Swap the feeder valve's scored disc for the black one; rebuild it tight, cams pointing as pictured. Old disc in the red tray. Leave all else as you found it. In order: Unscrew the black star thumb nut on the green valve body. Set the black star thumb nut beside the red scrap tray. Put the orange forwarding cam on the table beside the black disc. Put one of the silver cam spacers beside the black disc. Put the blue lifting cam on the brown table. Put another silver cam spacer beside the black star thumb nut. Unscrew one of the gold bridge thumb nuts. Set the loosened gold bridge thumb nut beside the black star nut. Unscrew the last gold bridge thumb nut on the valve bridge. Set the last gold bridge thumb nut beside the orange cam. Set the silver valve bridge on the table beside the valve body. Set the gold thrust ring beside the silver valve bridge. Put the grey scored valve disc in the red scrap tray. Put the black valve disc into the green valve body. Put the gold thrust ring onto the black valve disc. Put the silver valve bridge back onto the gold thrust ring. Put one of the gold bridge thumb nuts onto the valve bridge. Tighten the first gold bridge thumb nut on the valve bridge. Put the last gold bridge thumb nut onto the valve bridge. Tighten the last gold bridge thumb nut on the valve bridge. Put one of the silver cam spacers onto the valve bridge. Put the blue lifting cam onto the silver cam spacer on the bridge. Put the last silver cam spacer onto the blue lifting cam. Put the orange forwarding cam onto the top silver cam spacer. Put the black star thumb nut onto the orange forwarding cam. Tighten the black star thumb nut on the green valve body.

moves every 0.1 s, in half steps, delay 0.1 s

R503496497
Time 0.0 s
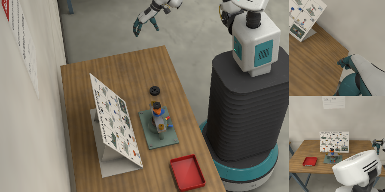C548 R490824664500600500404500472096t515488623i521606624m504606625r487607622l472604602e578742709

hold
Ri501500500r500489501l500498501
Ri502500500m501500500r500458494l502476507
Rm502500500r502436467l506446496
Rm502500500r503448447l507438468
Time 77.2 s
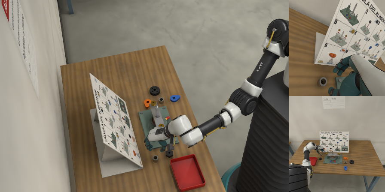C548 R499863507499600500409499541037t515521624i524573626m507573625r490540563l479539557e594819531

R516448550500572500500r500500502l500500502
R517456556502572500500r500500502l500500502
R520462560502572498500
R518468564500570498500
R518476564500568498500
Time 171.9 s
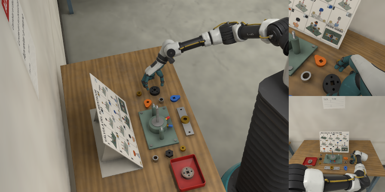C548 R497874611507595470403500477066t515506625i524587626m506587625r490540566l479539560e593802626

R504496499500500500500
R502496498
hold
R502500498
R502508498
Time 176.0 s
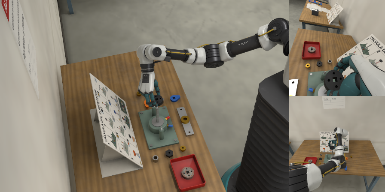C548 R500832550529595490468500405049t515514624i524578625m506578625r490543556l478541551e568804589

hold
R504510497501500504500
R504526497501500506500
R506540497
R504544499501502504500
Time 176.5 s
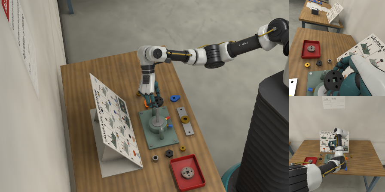C548 R500836549527596490468500405048t514514624i525577625m506577625r490543556l478541551e570807589

R504540499
R504528499
R502512500
hold
hold
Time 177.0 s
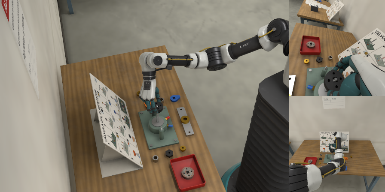C548 R500844549526596490467499406048t514514624i525577625m506577625r490543556l478541551e571809589

R504496497
hold
hold
R504508499
R504522499
R504544499
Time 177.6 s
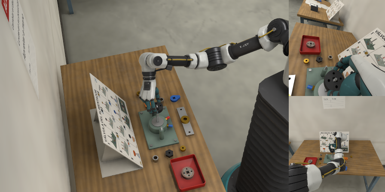C548 R500846549526596490467499406048t514514624i525577625m506577625r490543556l478541551e572809588

R502556500
R502566500
R502566500t504533492i497483497
R504562499
R504554499
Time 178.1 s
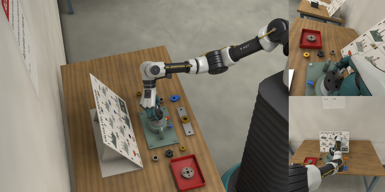C548 R500861549526596490467499406049t515514624i524578625m506577625r490543556l478541551e572811583

R504538499
R504522499
R504508499t503534491
hold
hold
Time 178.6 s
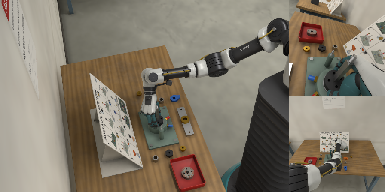C548 R500869549526596490467499406049t515514624i523578625m506577625r490543556l478541551e571811581

Rt502526495i499486498m500488497
R502498500500498500500t500509499i500495499m500496499
Rt500499500i500501500m500501500
R504496499500500500500t500497500i499503500m500503500
R504482499t500495500i499505500m500505500
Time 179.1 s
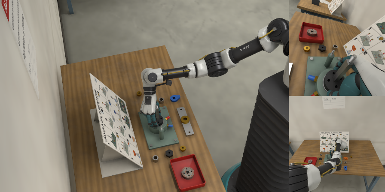C548 R500869549526596490468499405053t516511624i524580625m506579625r490543556l478541551e571811581

R504464499t500491500i500511500m500511500r500498504l500500503
R502436500t500494500i500508500m500508500r500499504l500499503
R504414499t500497500i500503500m500504500r500498507l501498506
R504398499t500501500i500499500
R506396499r500500504l500500503
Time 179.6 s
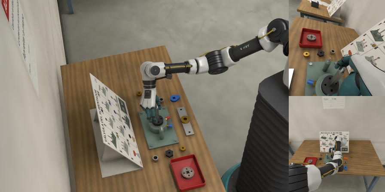C548 R500854549526596490467499406068t515505624i523588625m506588625r490540562l479539557e572810586

R508414501500504500500r500500502l500500502
R517442503500508500500t500505500i500495500m500495500r500500503l500500502
R540476510500518498500l501499502
R563498516500526500500t500505500i500495500m500495500
R580520522500534500500t500503500i500498500m500498500
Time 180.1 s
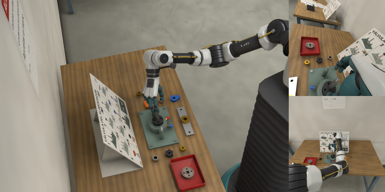C548 R507842551524596488457500410058t516510624i523583625m506583625r490540566l479539560e579811600

R589532522500538500500m500498500
R588546518500540500500t500508500i500496500m500496500r500500499l500500499
R584556517500540500500t499501500i500499500m500499500r500499500l500501500
R575568514498540500500l500501500
R565576512498540500500r500500501l500500501
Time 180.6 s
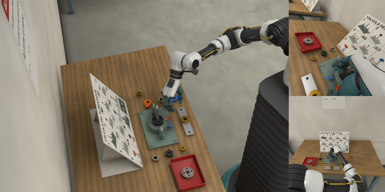C548 R527855557518596481429500430052t515514624i523580625m506581625r490540566l479539559e602807627

R550580508500538500500
R533576505500536500500
R519560503500528500500
R508542501500518500500
R502522500502508500500
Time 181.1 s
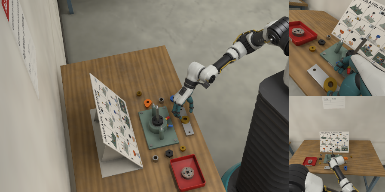C548 R535872558512596476413499451054t515512624i523581625m506581625r490540567l478539560e618818623

hold
hold
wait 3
R499498496
R497498494
hold
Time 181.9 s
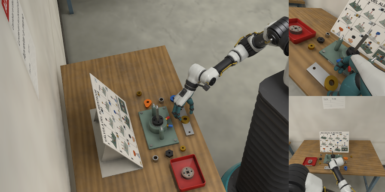C548 R535873558512596477412500452054t515512624i523581625m506581625r490540567l478539560e619819621

hold
hold
R502512500
R504526499
R502534500500502500500
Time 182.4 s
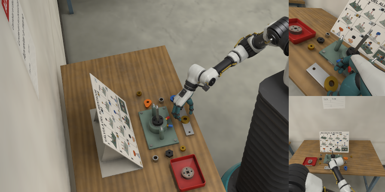C548 R534875558512596477412500452054t515512624i523581625m506581625r490540567l478539560e620821620

R502528498t500506500i500494500m500494500
R500516498500500500500t500512500i500488500m500488500
R500506498t500512500i500488500m500488500
Rt501507499i500497499m500498499r500500499l501500499
Rt501516496i499495498m500495497r500500497l501500497
